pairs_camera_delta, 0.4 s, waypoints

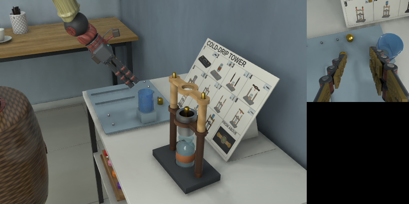R -87 -92 1231, 63 62 47, 18 47 -87, 45. Base. Camera 664, -2 -88 -48

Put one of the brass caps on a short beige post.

position x=+8 y=+36 z=+78 rotation rx=+0.4 ry=-4.4 rz=-2.3
